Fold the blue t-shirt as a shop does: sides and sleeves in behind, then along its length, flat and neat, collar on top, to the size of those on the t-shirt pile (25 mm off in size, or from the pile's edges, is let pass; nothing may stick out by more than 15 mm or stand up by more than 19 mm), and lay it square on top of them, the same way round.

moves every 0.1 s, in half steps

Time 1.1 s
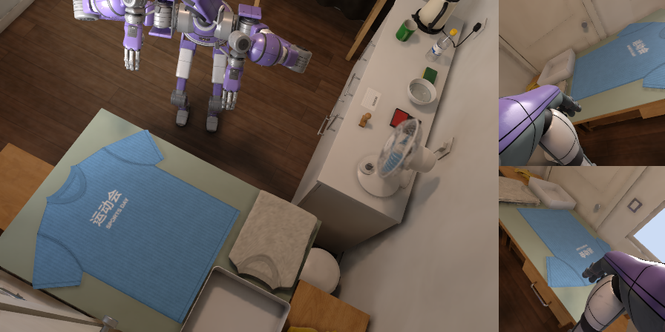C565 R450831506500600500493500400096t515488623i521606624m504606625r487607622e395826554 L538839477500600500507500600096t515512623i521394624m504394625r487393622e608821516

hold
B502501499
B509503495
B519506490
B529509486
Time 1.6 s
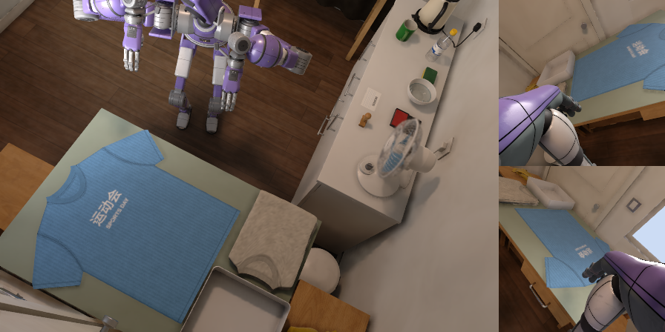C565 R449830504500600500491500400096t515488623i521606624m504606625r487607622e395826552 L537839474500600499509501600096t515512623i521394624m504394625r487393622e607821511

B537512482
B545514477
B551516473
B558518470
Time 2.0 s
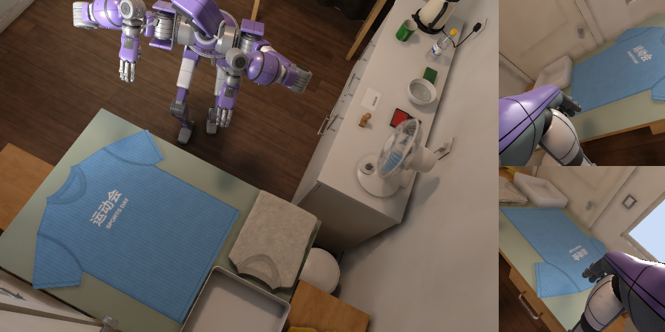C565 R448830490500600500485500401096t515488623i521606624m504606625r487607622e396826541 L533839454500600499515500599096t515512623i521394624m504394625r487393622e606821487

B563519468
B566520467
B568521465
B567520466
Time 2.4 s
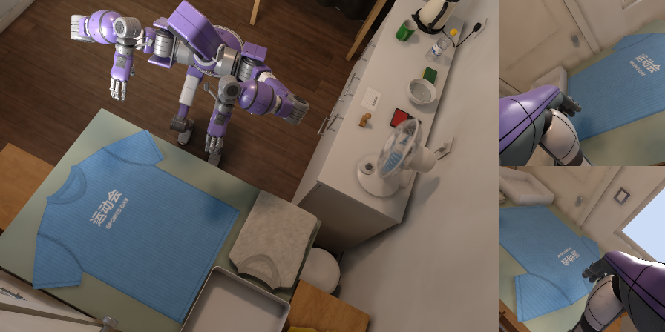C565 R443831468500600500475500403096t515488623i521606624m504606625r487607622e397826525 L525839424500600500525500597096t515512623i521394624m504394625r487393622e600821451

B568520465
B565519467
B562519468
B556517472
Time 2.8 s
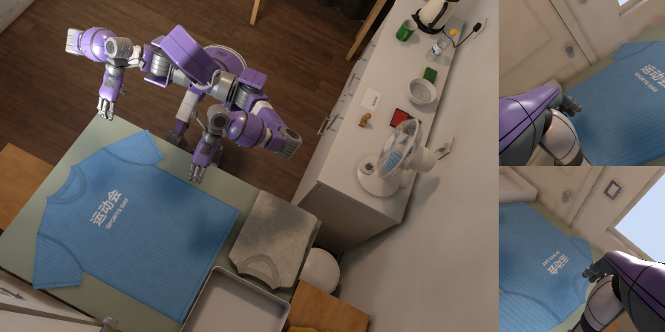C565 R436831447500600500466500406096t515488623i521606624m504606625r487607622e396826509 L513839396500600500534500594096t515512623i521394624m504394625r487393622e591821415

B551516474
B544514478
B536511481
B527509486
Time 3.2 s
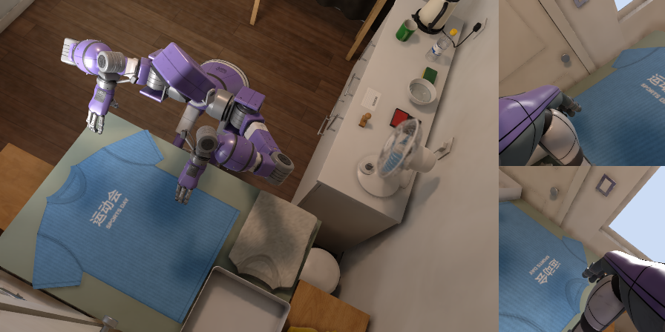C565 R430831433500600500460500408096t515488623i521606624m504606625r487607622e394826497 L504839377500600500540500592096t515512623i521394624m504394625r487393622e582821391

B517506491
B508503496
hold
hold
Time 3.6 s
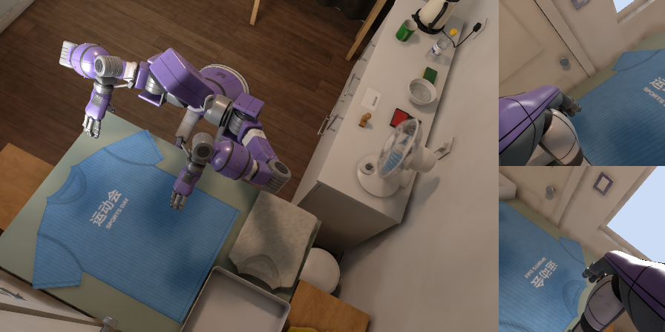C565 R429831430500600500458500409096t515488623i521606624m504606625r487607622e394826495 L501839372500600500542500591096t515512623i521394624m504394625r487393622e580821385

hold
hold
hold
hold
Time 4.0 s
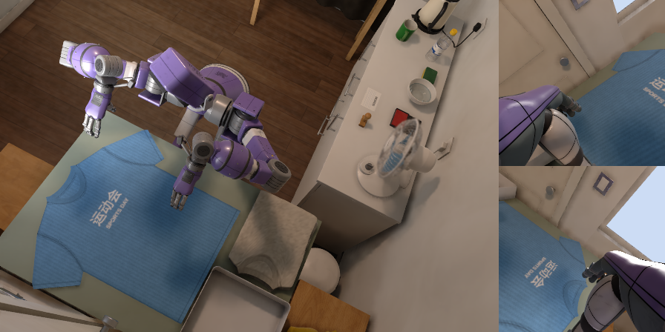C565 R429831430500600500458500409096t515488623i521606624m504606625r487607622e394826495 L501839373500600500542500591096t515512623i521394624m504394625r487393622e580821385

R500502500e499496504 L500502500e502496501
Re498494508 Le504492501
Re499490510 Le506490502
Re499488512 Le506488502
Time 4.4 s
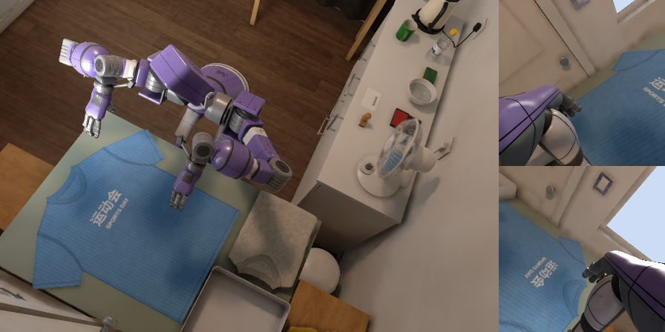C565 R429831430500600500458500409096t515488623i521606624m504606625r487607622e394825496 L501839372500600500542500591096t515512623i521394624m504394625r487393622e581820385

Re498484516 Le508484502
Re499482518 Le510482503
Re499482518 Le508482502
Re499480518 Le508480502
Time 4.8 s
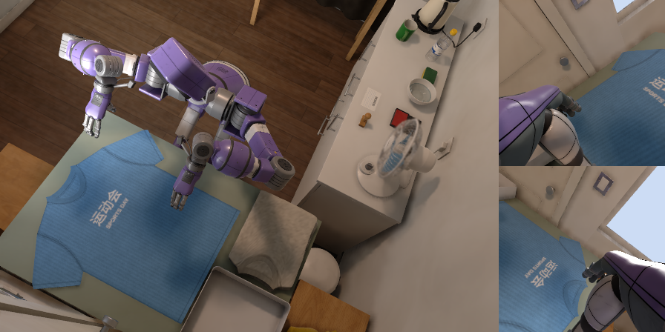C565 R429831430500600500458500409096t515488623i521606624m504606625r487607622e394821499 L501839372500600500542500591096t515512623i521394624m504394625r487393622e583816386

Re499478518 Le510476503
Re499478518 Le510476503
Re499474518 L500502500e510476503
Re501474521 Le508476502
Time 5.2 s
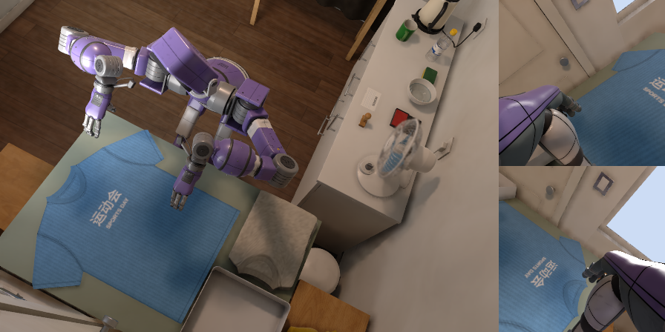C565 R429831430500600500458500409096t515488623i521606624m504606625r487607622e394816503 L501839373500600500542500591096t515512623i521394624m504394625r487393622e584811386

Re501474519 Le507474504
Re502476517 Le507478504
Re501480513 L500500500e506480502
R500498500e501480513 Le504482501
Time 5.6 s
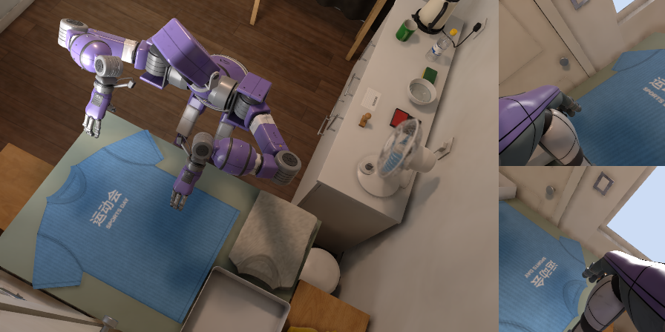C565 R429831430500600500458500409096t515488623i521606624m504606625r487607622e394811506 L501839373500600500542500591096t515512623i521394624m504394625r487393622e586806387

Re501482511 L500498500e503484503
Re502486509 Le503486503
Re500490506 Le504490501
R500496500
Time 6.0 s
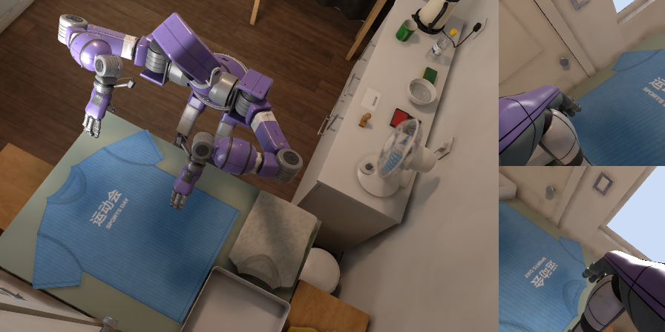C565 R429831430500600500458500409096t515488623i521606624m504606625r487607622e394808508 L501839373500600500542500591096t515512623i521394624m504394625r487393622e586803387

hold
R500500500
hold
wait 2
R495516497t500501500r500498500 L514514495t500499500i500501500r500502500
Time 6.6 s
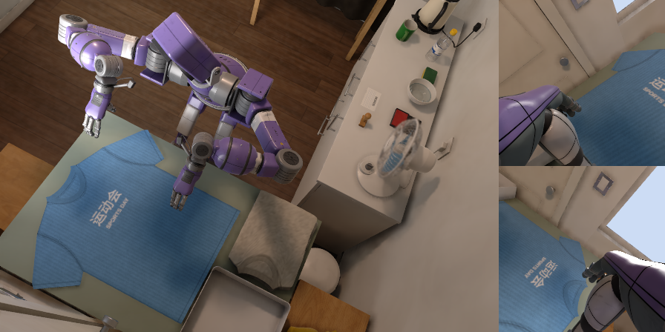C565 R429831430500600500458500409096t515488623i521606624m504606625r487607622e394808508 L501839373500600500542500591096t515512623i521394624m504394625r487393622e586803387

R487536495t500507502i500496501m500498500r500496500 L530530489t500493502i500504501m500502500r500505500
R481554493t500502501i500498501r500498500 L541546484t500498501i500501501r500502500
R478562490t500508502i500498501m500498500r500495500 L548554482t500493502i500505501r500505500
R474570487t500518502i500493502m500495500 L555562479t500483503i500511503m500504501r500504500
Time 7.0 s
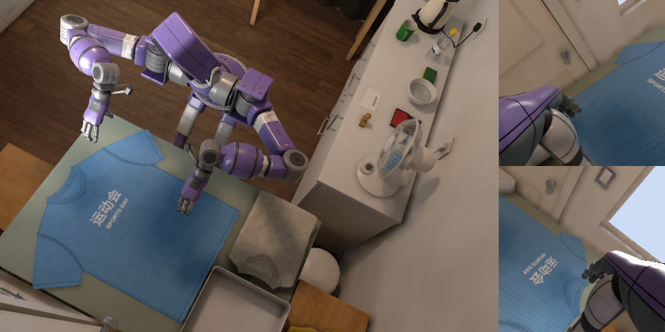C565 R425841429500600500458500409096t515492624i521603625m504605625r488603622e394812512 L509848370500600500542500591096t515508624i521397625m504395625r488397622e595809390

R472578487t500504500i500494500r500496500 L560566476t500496500i500504500m500505500r500505500
R471584486i500498500m500495500r500495500e501518513 L564572475t500500499r500505500e564530539
R471586484t500495498i500499499m500495500r500495500 L566574476t500505498i500497498m500506500r500505500
R471586486t500501499i500498499m500495500r500495500 L566574476t500500499i500502498r500505500
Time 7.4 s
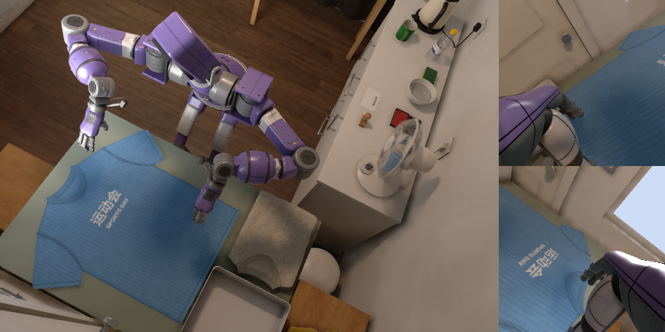C565 R419858425500600500458500409085t515498625i521598626m504599625r488596622e394816515 L522862365500600500542500591084t515502625i521406627m504401625r488404622e608816398

R469588486t500504500i500494500m500495500r500495500 L567576474t500497500m500507500r500505500
R471584486t500505500i500497500m500495500r500495500 L565572473t500496500i500502498m500504500r500505500
R472580487t500505500i500496500m500495500r500495500 L562568475t500496500i500505499m500504500r500505500
R474576487i500496500m500495500r500495500 L557564478t500496500i500503500m500505500r500505500
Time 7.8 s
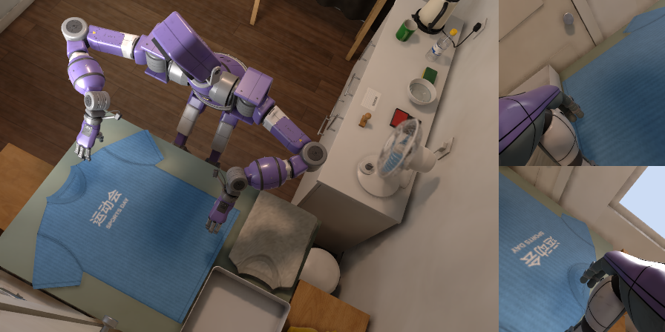C565 R413876422500600500458500409074t515503624i521592626m504592625r488590622e394820515 L535878359500600500542500591075t515498625i521409626m504407626r488410622e617821407

R476566488t500504500m500495500r500495500 L551558480t500496500i500504500r500505500
R480556491t500504500i500496500m500495500r500496500 L543548484t500496500i500503500m500505500
R483546494t500504500i500496500m500495500 L536540489t500496500m500505500
R491526496i500496500 L520522493t500496500i500503500
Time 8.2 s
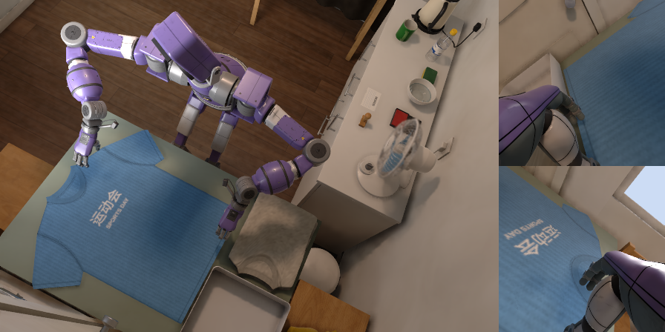C565 R409888420500600500458500409064t515508624i521587626m504586625r488585622e394823512 L545888356500600500542500591065t515494625i521414626m504413626r488415622e621822412

Rt500505500i500498500 Lt500495500m500501500
Rt501515499i500493500m500496500 Lt500484499i500509499m500504499
Rt500502500i500499500m500499500 Lt500498500i500501500m500501500
Rt500496500m500501500 Lt500503500i500498500
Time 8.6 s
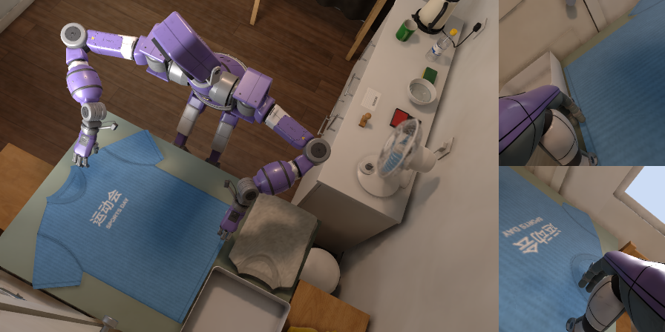C565 R408889420500600500458500409049t516518624i521582626m504583625r488585622e394823512 L546889356500600500542500591049t515483624i521420625m504417625r488415622e621823412

Rm500502500
Lm500499500
R500504500t500503500i500499500m500499500r500496500 L500504500t500497500i500502500m500501500r500504500
R500512500t500513499i500494500m500496500 L500512500t500486498i500508499m500504499
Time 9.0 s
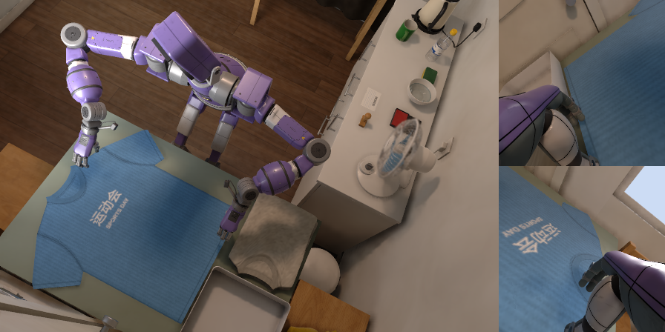C565 R408889420500600500458500409059t515510624i521584626m504584625r488585622e394823512 L546889356500600500542500591059t515490625i521416626m504416626r488416622e621823412

R500522500t500502500i500500499m500499500r500498500 L500522500t500499500i501500500m500501500r500502500
R499528502498502501500t500497500i500500499m500499500 L500528500498500501500i500499500
R499532502t500492500i500503500m500502500r500502500 L499534502t500508500i500496500m500498500r500498500
R502532501498500501500 L499532502t500504500
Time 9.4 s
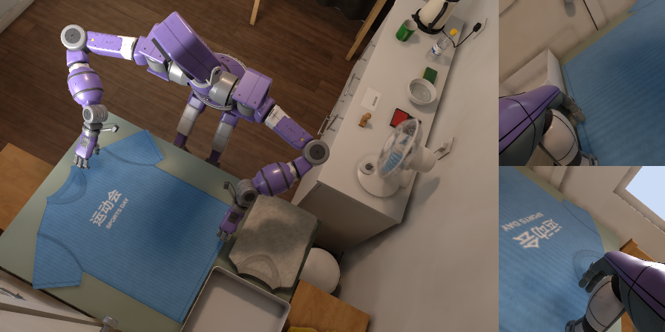C565 R408895420499600499457499409056t515512624i521583625m504583625r488583622e394825511 L546895356500600499542501591056t515488624i521417625m504417625r488418622e621824411

R502532501i500502500m500502500r500502500 L499530502498500501500t500503500i500498500m500498500r500498500
R500526500i500501500 L499526502
R499518502498500499500 L499518502m500499500
Re499494496 L500508500r500499500
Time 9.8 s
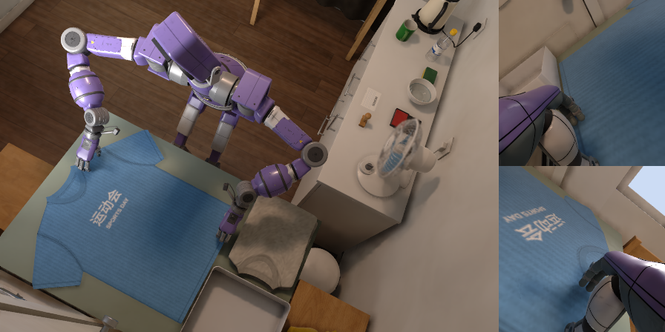C565 R408900420499600498458498409059t515510624i521585625m504584625r488584622e394827510 L545900356499600498542503591060t515491624i521416625m504416625r488416622e620825411

L500502500
hold
R500500500
L500502500
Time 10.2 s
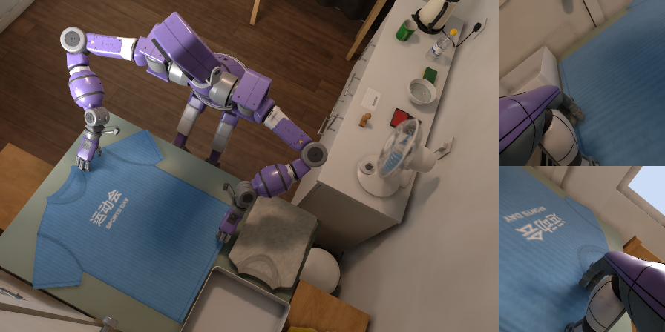C565 R408900420499600498458498409059t515510624i521585625m504584625r488584622e394826510 L545900356499600498542503591060t515491624i521416625m504416625r488415622e620826411

R498502499 L500504500
R500504500
L500502500
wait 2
R500502500t500499500 L500504500
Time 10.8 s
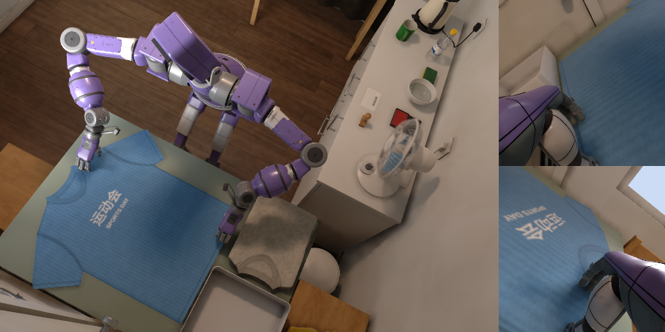C565 R408901420499600498458498409059t515510624i521585625m504584625r488584622e394826510 L545901356499600498542502591061t515491624i521416625m504416625r488415622e620826410

R500504500 L500506500
Rt500499501
Lt500499500
hold
Rt500498500
Rt500501500i500497500m500497500r500498500 Lt500497500i500503500m500502500r500503500
Rt501505500i500496500m500498500r500495500 L500504500t501489500i500506500m500503500r500506500
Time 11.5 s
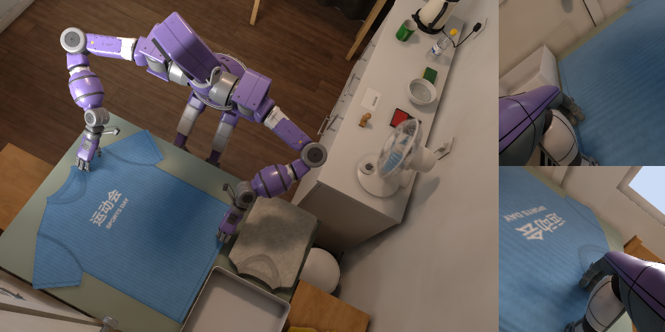C565 R408901420499600498458498409058t515510625i521583625m504583625r488583622e394826510 L545901356499600498542502591059t515491624i521417625m504416625r488416622e620826410

R500502500t501520497i500488499m500494499r500494500 L500502500t502477497i500512499m500506499
Rt503533493i500482498m500490498r500495500 Lt503464492i500518497m500510498r500504500
Rt503536490i499480496m500488497r500495500 Lt503466491i500518497m500512498r500505500
Rt502523493i499484497m500487499r500491500 Lt501481495i500513498m500511499r500509500
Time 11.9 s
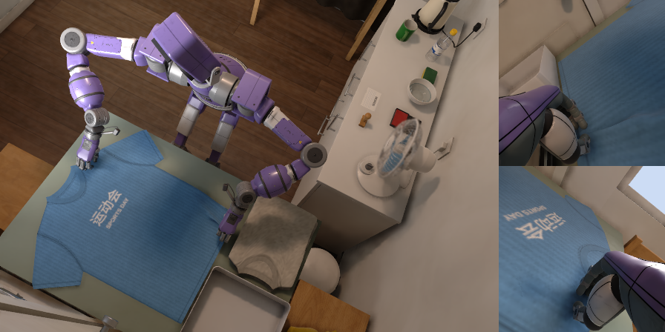C565 R408901420499600498458498409009t517543618i520563622m504572623r488577622e394826510 L545901356499600498542502591009t517456617i521436623m504428623r488423622e620826410

Rt500505500i500493499r500489500 Lt499500501i500505500m500508500r500511500
Rt497471508i501516504m500507503r500502500 Lt498509505i500500501m500505501r500510500
Rt498472507i501515503m500507502r500504500 Lt499510504i500498501m500502501
Rt498478504 Lt499513504i500494502m500497501r500499500
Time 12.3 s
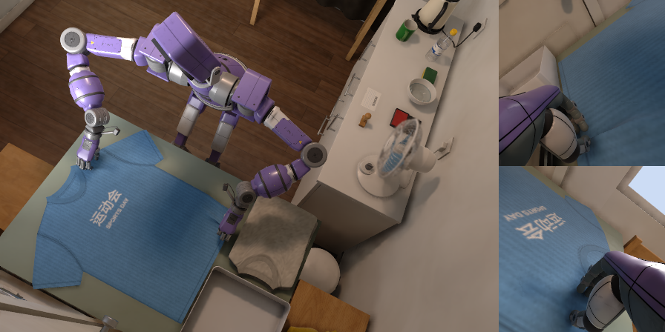C565 R408901420499600498458497409030t515527623i521571625m504573625r488574622e394826510 L545901356499600498542503591010t516461621i521438623m504433624r488434622e620826410

Rt500491501 Lt499518504i500489502m500493501r500493500
Rt500494501m500501500 Lt499518503i500489502m500493501r500491500
Rt500495501 Lt499516502i500490501m500494501
Lt499512501i500493500m500497500
